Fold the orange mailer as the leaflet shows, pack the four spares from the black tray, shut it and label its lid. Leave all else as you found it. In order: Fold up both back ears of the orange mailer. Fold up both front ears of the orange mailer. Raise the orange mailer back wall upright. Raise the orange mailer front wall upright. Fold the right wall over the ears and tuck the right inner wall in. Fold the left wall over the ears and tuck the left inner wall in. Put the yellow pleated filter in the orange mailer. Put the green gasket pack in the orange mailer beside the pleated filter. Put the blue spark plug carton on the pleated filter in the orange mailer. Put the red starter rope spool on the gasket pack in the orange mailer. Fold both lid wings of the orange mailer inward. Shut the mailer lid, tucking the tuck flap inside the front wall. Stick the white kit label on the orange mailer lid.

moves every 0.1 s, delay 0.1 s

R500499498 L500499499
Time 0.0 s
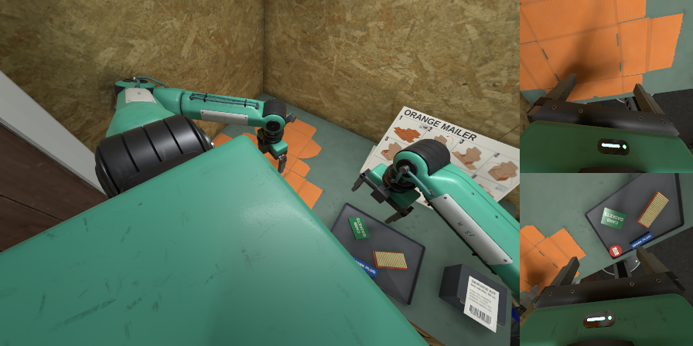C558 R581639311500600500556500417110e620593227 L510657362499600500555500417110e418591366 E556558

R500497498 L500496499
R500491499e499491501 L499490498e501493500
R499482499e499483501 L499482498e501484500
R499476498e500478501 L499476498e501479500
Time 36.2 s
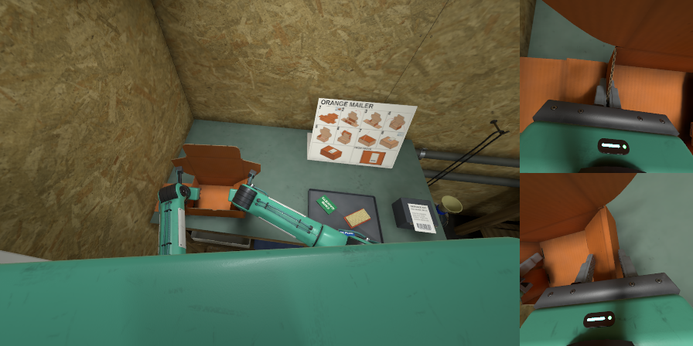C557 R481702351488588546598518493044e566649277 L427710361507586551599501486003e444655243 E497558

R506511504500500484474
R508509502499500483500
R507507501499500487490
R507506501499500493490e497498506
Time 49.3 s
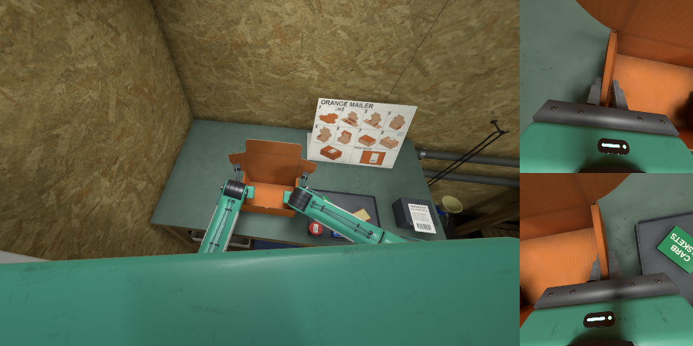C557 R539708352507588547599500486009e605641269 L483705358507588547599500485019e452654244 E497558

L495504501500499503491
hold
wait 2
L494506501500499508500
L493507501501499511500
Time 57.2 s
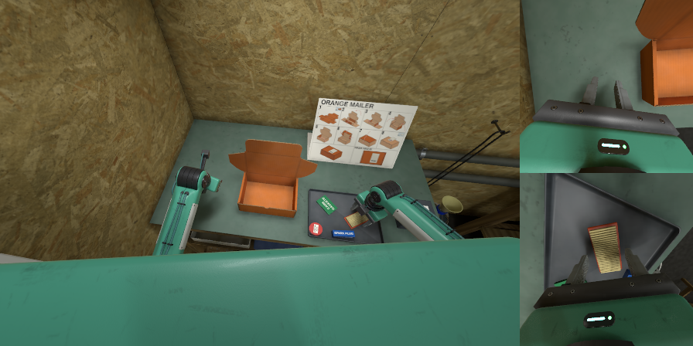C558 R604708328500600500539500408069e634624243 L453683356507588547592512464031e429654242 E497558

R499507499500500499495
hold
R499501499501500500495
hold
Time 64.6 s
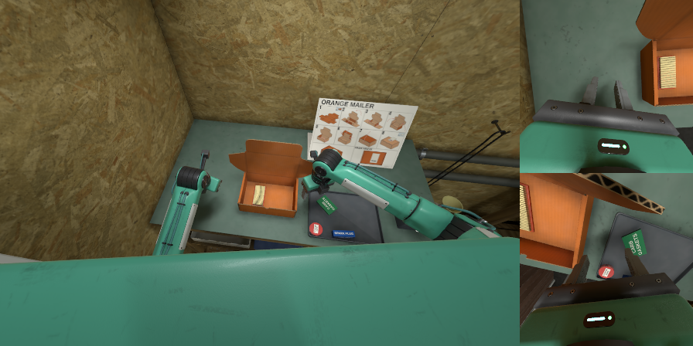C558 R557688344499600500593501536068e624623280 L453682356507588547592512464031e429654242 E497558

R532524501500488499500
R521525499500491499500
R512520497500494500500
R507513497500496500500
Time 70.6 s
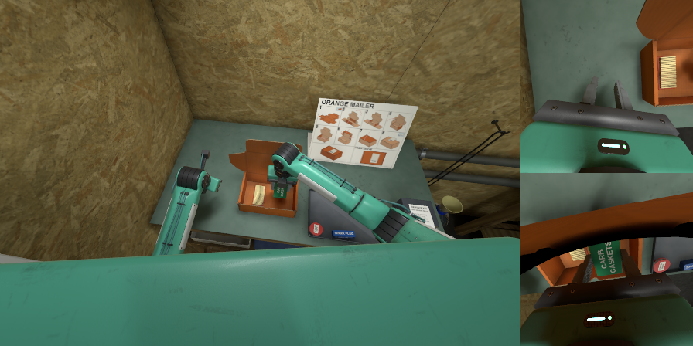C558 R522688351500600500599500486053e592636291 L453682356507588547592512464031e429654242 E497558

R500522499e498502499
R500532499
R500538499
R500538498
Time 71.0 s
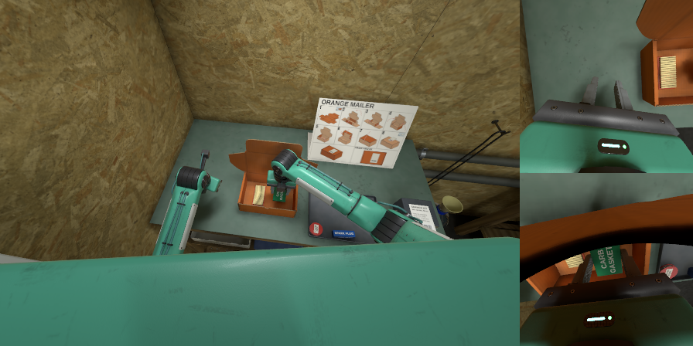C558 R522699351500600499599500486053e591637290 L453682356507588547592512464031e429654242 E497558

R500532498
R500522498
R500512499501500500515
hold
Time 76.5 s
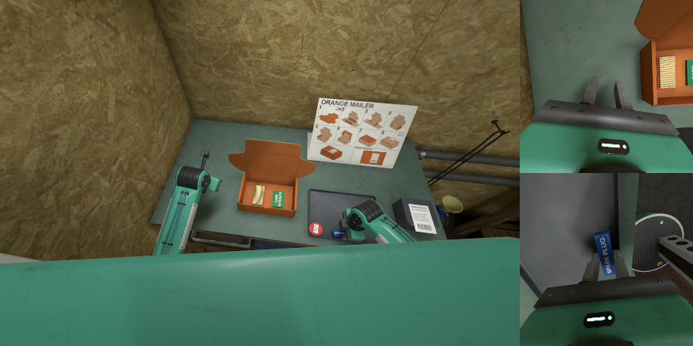C558 R585708310500600500495500400027e624632229 L453682356507588547592512464031e429654242 E497558

R500499499501500500495
hold
R499499499500500500500
hold
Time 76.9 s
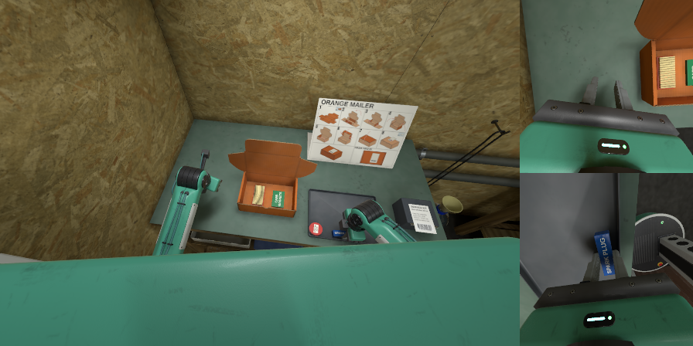C558 R585708310500600500495500400024e624632229 L453682356507588547592512464031e429654242 E497558

hold
hold
R499489499
R498476500500498500500
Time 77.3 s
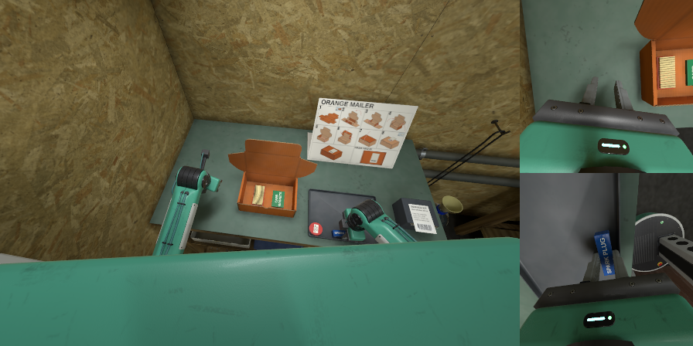C558 R585708310500600500495500400024e624632229 L453682356507588547592512464031e429654242 E497558

R493462503500491500500
R486453507500484500500
R473459512500479500500
R462473518500476500500
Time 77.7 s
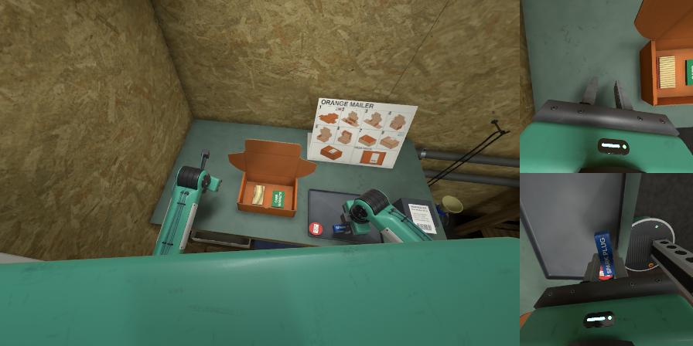C558 R580691313500600500512500401024e628629232 L453682356507588547592512464031e429654243 E497558

R455486522500477500500
R453495523499479500500e477516543
R452499523500479501500
R452500523500479501500
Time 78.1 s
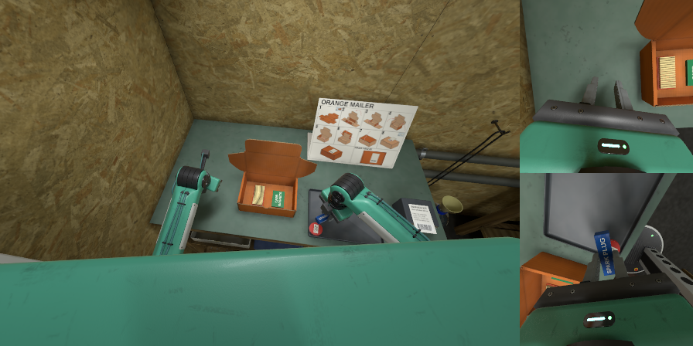C558 R561687323500600500545499411024e622634249 L453682356507588547592512464031e429654242 E497558

R452500522500479500500
R452499522500479500500
R452499523501479501500
R453500523501480501500
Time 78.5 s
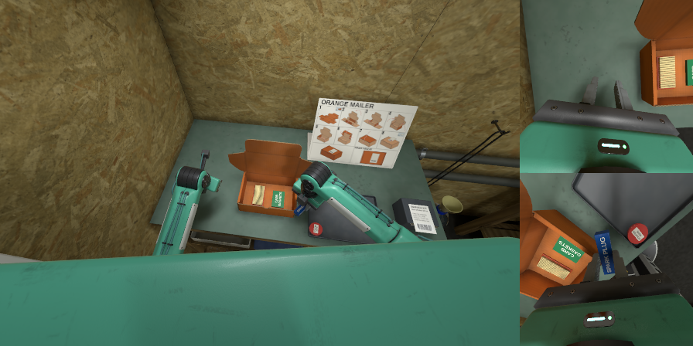C558 R541687333500600500571499429024e609640266 L453682356507588547592512464031e429654242 E497558

R452500523500479500500
R452499523500479500500
R452499523500479501500e464494538
R454499522500480501500e465492536
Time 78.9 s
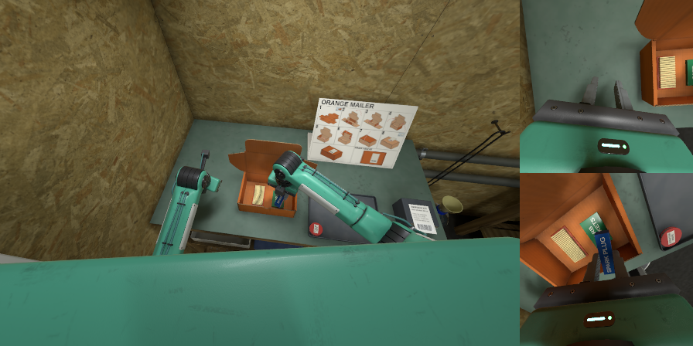C558 R520687344500600500589500455024e593641282 L453683356507588547592512464031e429654242 E497558

R458499521500481501500
R464499517500484500500
R474499512501489500500
R483499507501493501500
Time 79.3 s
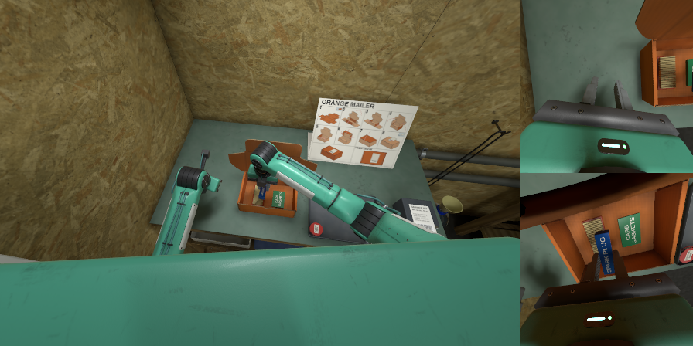C558 R503687352501600499598499480024e579637296 L454682356507588547592512464031e429654242 E497558

R491499503500495501500
R496499501
hold
hold
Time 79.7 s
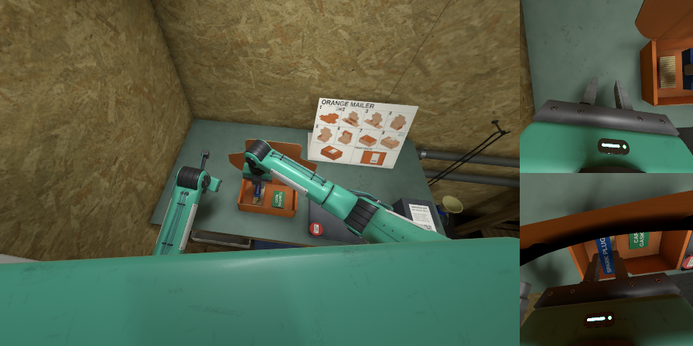C558 R499687354500600499599500486024e574636299 L454682356507588547592512464031e429654242 E497558

hold
hold
hold
R502499499
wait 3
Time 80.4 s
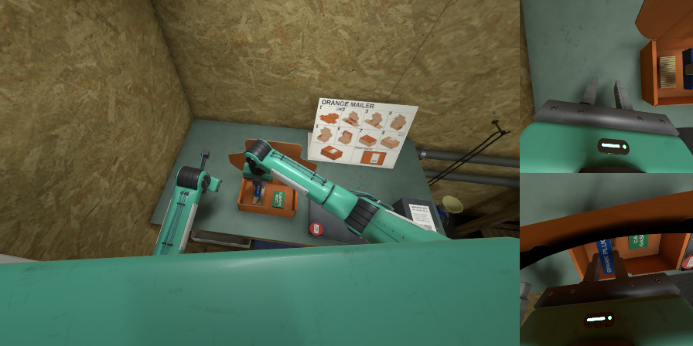C558 R500687354500600500599500486024e574636298 L454682356507588547592512464031e429654242 E497558

R500511499
R500524499
R499534499
R499537500
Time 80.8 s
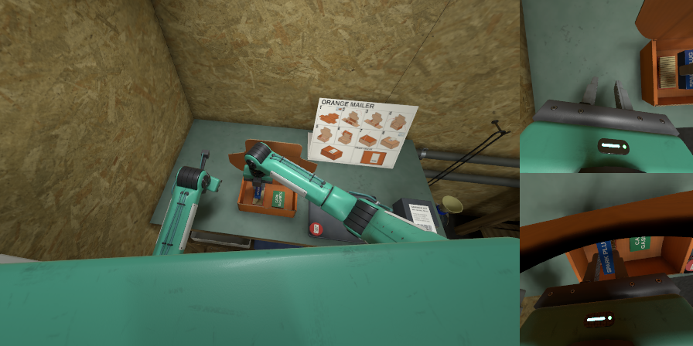C558 R500693354500600499599500486024e573637297 L454682356507588547592512464031e429654242 E497558

R500527499
R500513499501500500515
R500504499
hold
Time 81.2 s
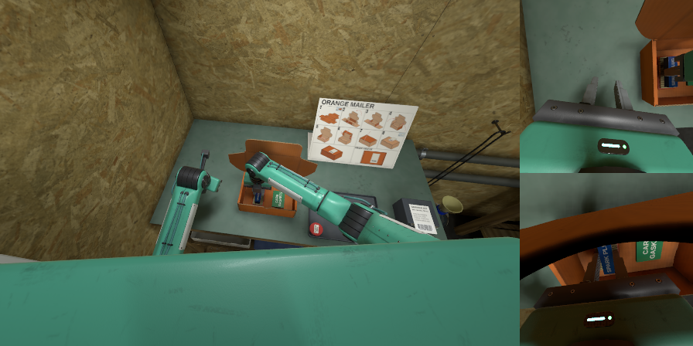C558 R499704355500600500599500486027e571638296 L454682356507588547592512464031e429654242 E497558

hold
hold
hold
R501485499
R501470499e507494508
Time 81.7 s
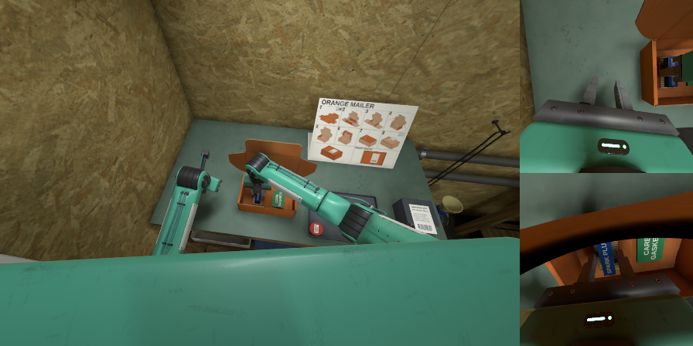C558 R499705354500600500599500486039e571638295 L454682356507588547592512464031e429654242 E497558

R501457499
R506453496500500500495
R524466484
R542485473500500500495
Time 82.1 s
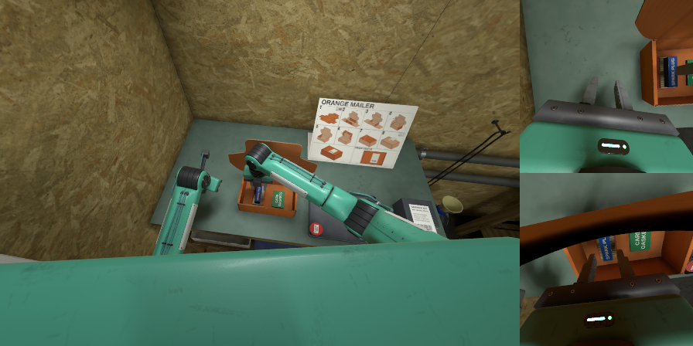C558 R500689354500600500599500486038e575636298 L454682356507588547592512464031e429654242 E497558

R552498466500500500495
R555502465e554499471
R555504465499500500496e554494470
R554504465
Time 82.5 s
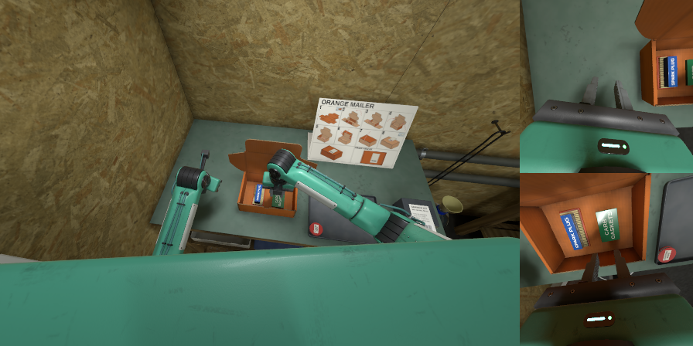C558 R520685341500600501599501486029e596637287 L453682356507588547592512464031e429654242 E497558

R553504465499500499495
R552505466
R546511469500500500500
R540519473
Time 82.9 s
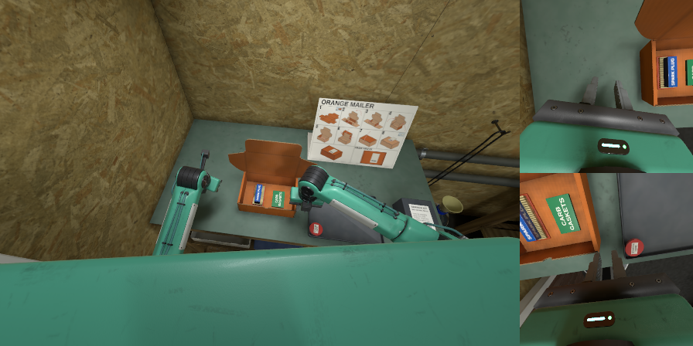C558 R543687326500600500599500486020e618632271 L453682356507588547592512464031e429654242 E497558

R529524480
R519525487
R511520492500500500497
R507514494
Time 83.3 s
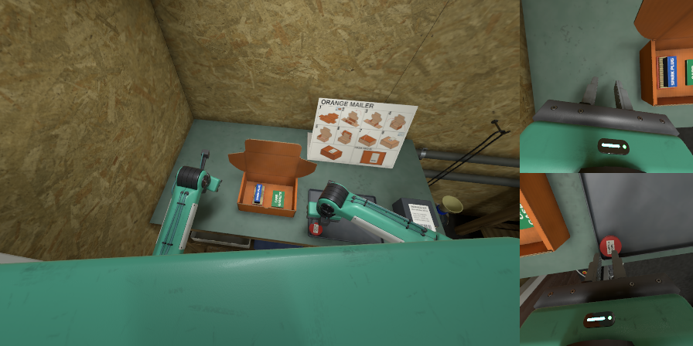C558 R557697318500600500599500486020e629627261 L453682356507588547592512464031e429654242 E497558

R504507496
R502503497
hold
hold
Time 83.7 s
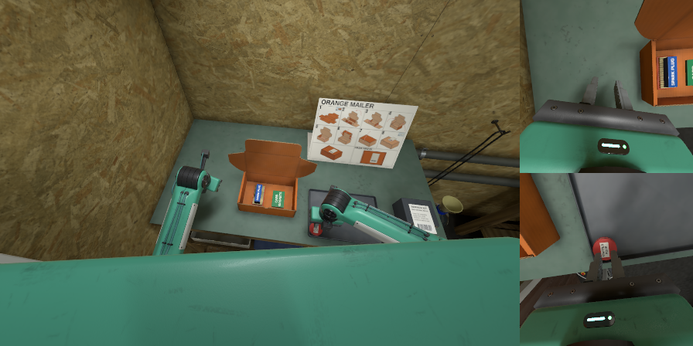C558 R559701316499600500599501486017e630626258 L453682356507588547592512464031e429654242 E497558

hold
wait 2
R498499500
hold
hold
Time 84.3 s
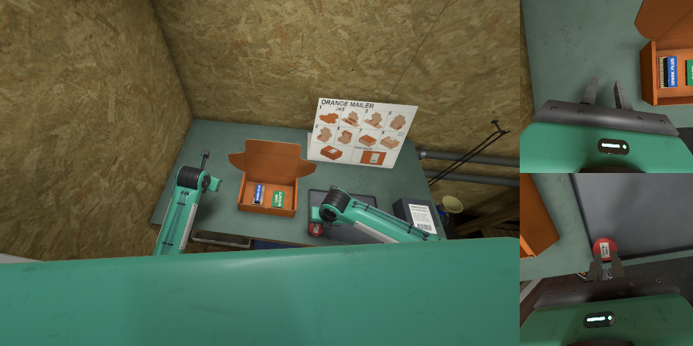C558 R559702316500600500599500486017e630626259 L453682356507588547592512464031e429654242 E497558

hold
R497506499
R495513499
R495515499
R498512499
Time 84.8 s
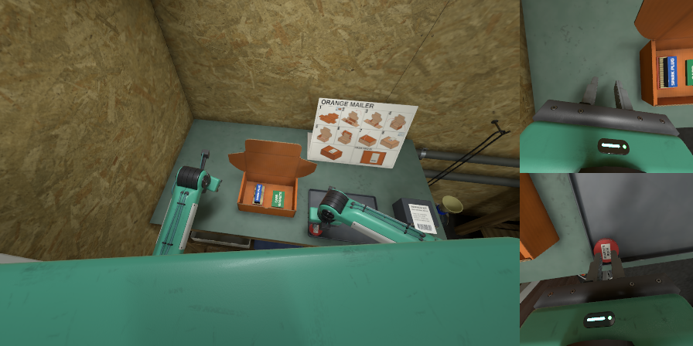C558 R558705316500600500599500486017e628628259 L453682356507588547592512464031e429654242 E497558

R500508499
R500506499
R499503499
R499501499
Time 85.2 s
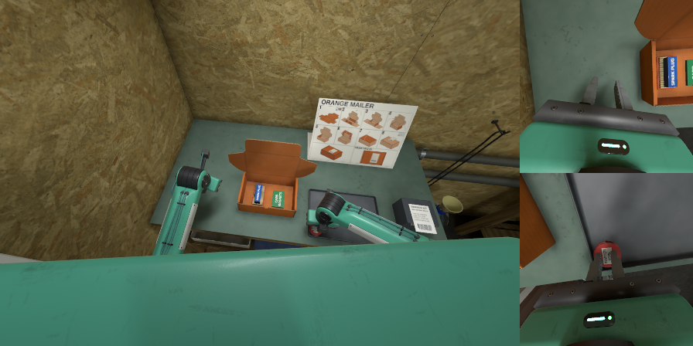C558 R558709316500600500599500486017e626629258 L453682356507588547592512464031e429654242 E497558

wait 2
R500501499
R502500500
R506500500
R510500501
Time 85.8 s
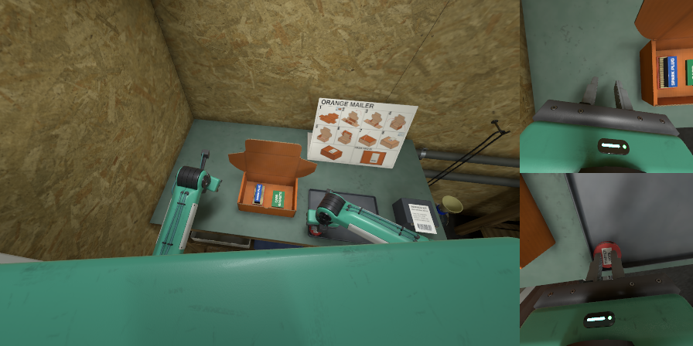C558 R558709317499600500599501486017e627629258 L453682356507588547592512464031e429654242 E497558

R512500501e507493502
R512500501
R510500501
R506499500
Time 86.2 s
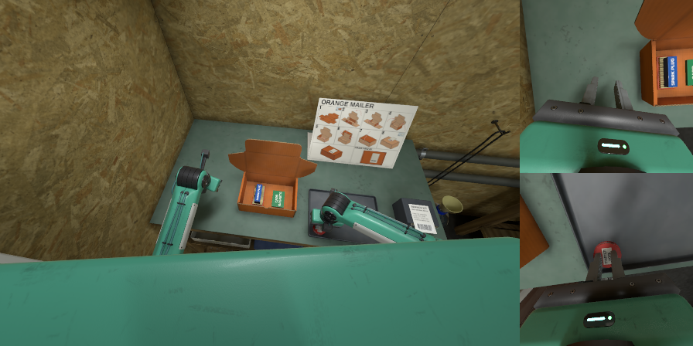C558 R563709317499600500599501486017e630627258 L453682356507588547592512464031e429654242 E497558

R504496499
R501493499500500499525
R500492499
R499493499500500500540
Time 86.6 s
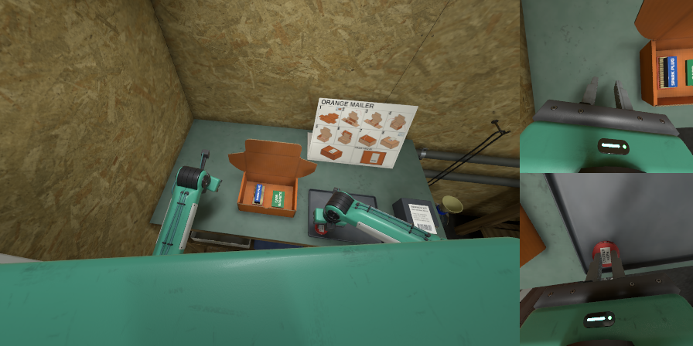C558 R564708317500600500599500486027e631625258 L453682356507588547592512464031e429654242 E497558

R499495499
hold
hold
hold
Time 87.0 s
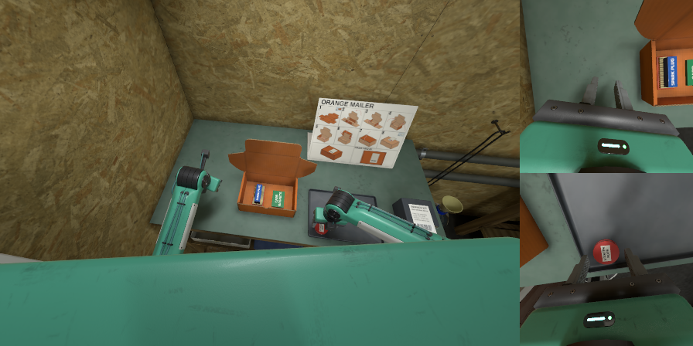C558 R564706317500600500599500486067e631625258 L453682356507588547592512464031e429654242 E497558

hold
R499502499
R498505498
R498507498
R499508498
R499507499
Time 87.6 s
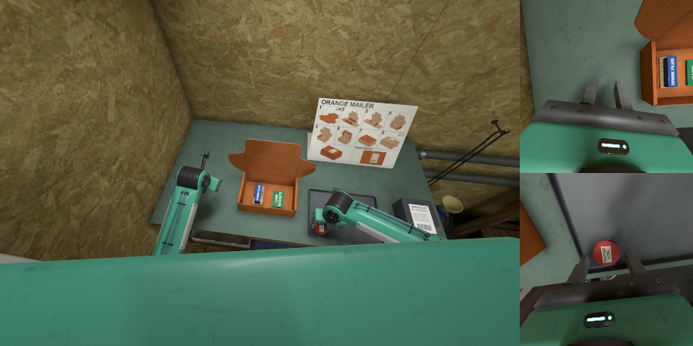C558 R564708317500600500599500486067e630626258 L453682356507588547592512464031e429654242 E497558

R500505499500500500495
R500502500
R499501499500500500495
hold
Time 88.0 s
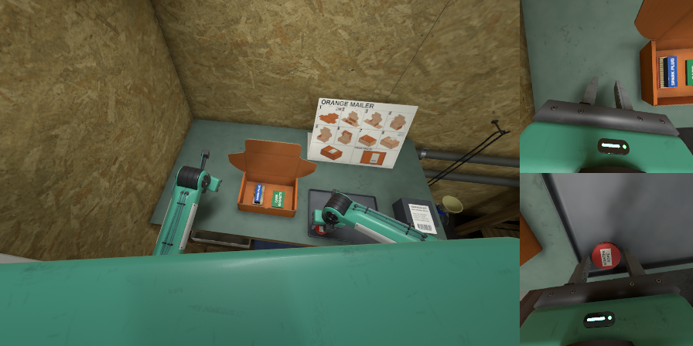C558 R564711317500600500599500486062e630627258 L453682356507588547592512464031e429654242 E497558

R499500499500500500495
hold
R500499500501500500495
hold
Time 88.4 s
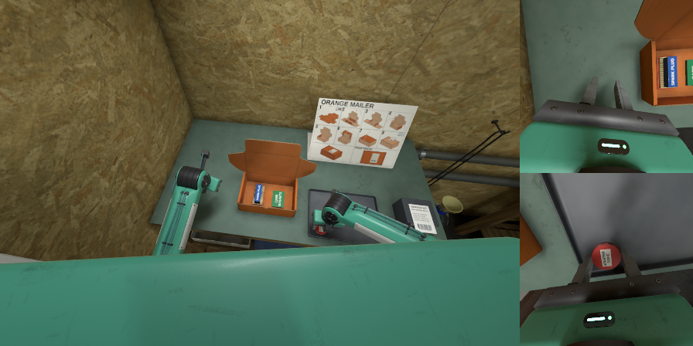C558 R564711317500600499599500486053e629627258 L453682356507588547592512464031e429654242 E497558

R499499499
R499498499500500500505
R499490499
R499478500
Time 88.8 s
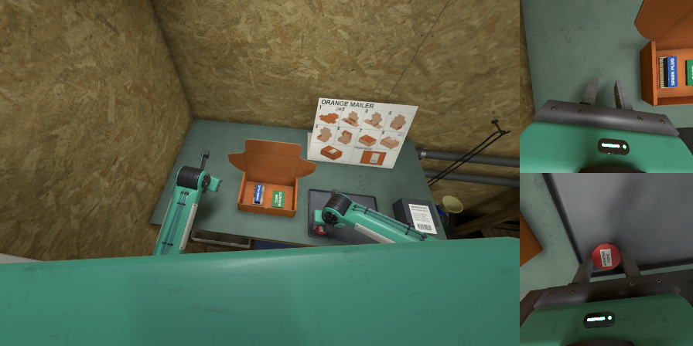C558 R564711317500600500599500486052e630627258 L453682356507588547592512464031e429654242 E497558

R496464502
R490454506
R482455512
R475463519
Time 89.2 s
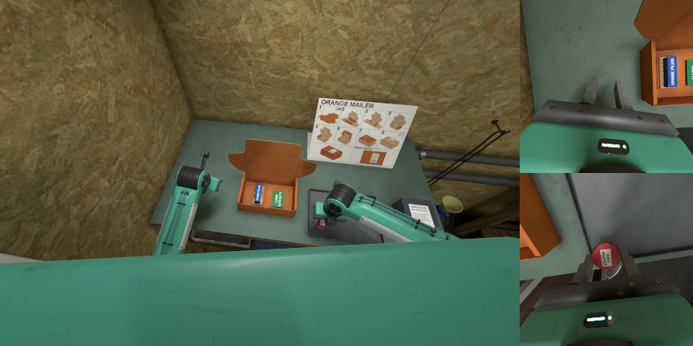C558 R561694319500600501599501486052e632624260 L453682356507588547592512464031e429654242 E497558

R466477525e473513532
R461491529
R460499530
R460500530
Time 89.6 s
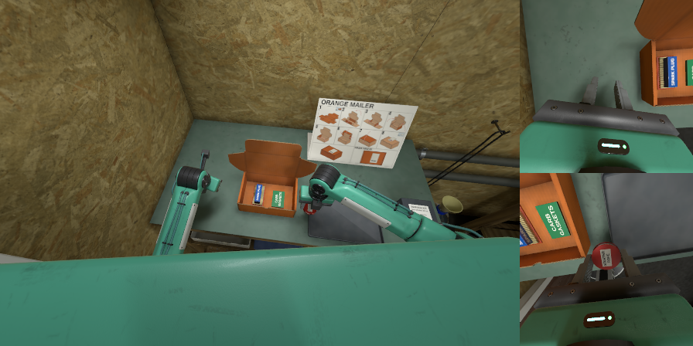C558 R547687331500600500599500486052e622629272 L453682356507588547592512464031e429654242 E497558

R461500530
R461500529
R464500526
R470500522
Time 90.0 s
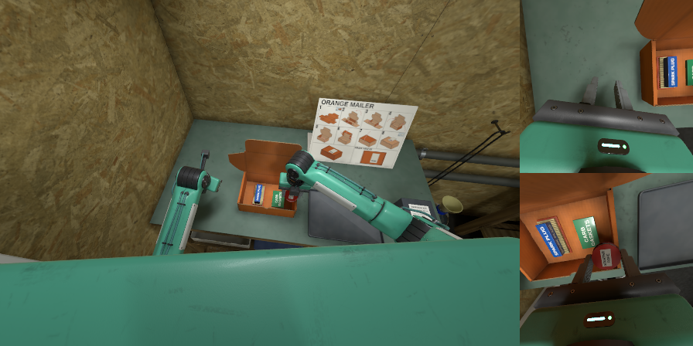C558 R530687344500600500599500486052e605634284 L453682356507588547592512464031e429654242 E497558

R478499517
R486499510
R493499505
R497499502
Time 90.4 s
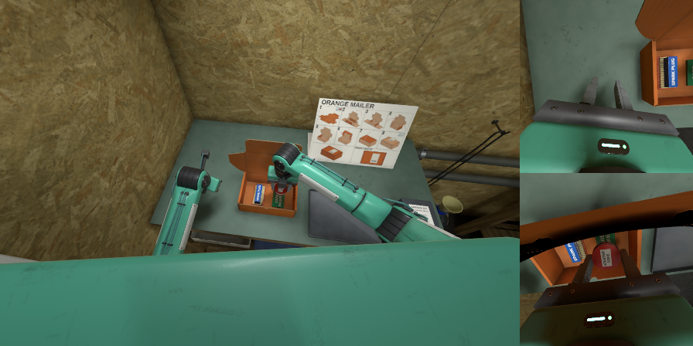C558 R522687351500600500599500486052e594635291 L454682356507588547592512464031e429654242 E497558

hold
hold
hold
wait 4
R500514498
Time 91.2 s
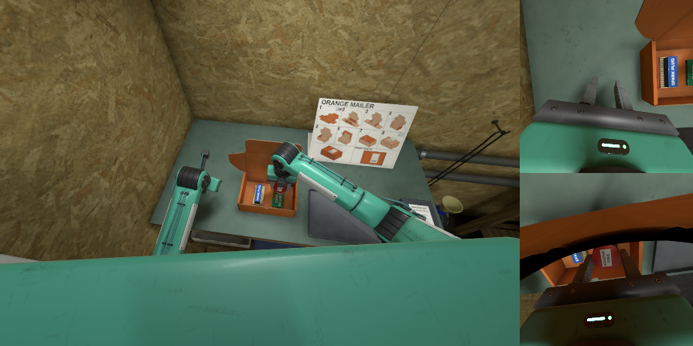C558 R521687351500600500599500486052e593635292 L453682356507588547592512464031e429654242 E497558

R500530498
R499543498e492506496
R499547499
R500535499
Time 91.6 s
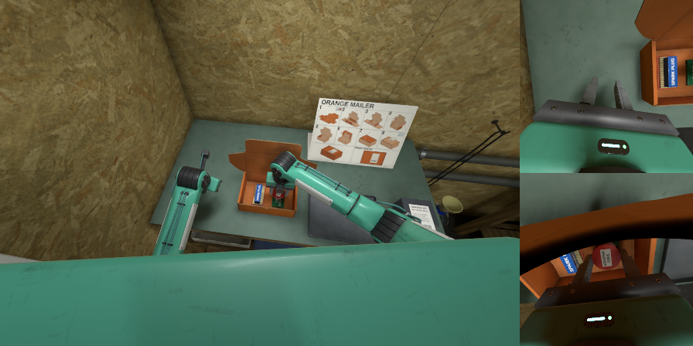C558 R521702351500600500599500486052e591637290 L453682356507588547592512464031e429654242 E497558

R500518498500500500515
R500506499
hold
hold
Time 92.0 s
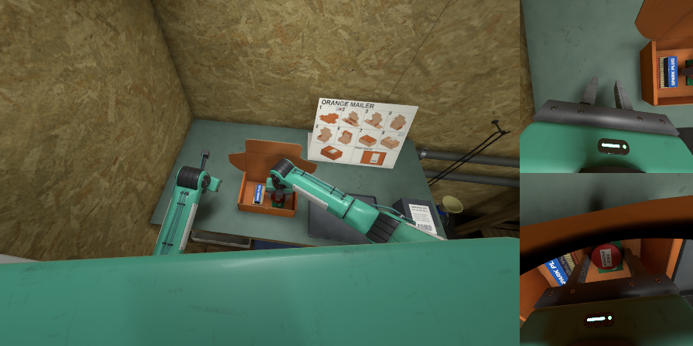C558 R521710351500600499599500486067e588639289 L453682356507588547592512464031e429654242 E497558

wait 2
R500486499 L505489504499504500500
R500471498 L511479510499509500504
R501459498 L517470515499513501500
R502452497501498500496 L521464518498515501506
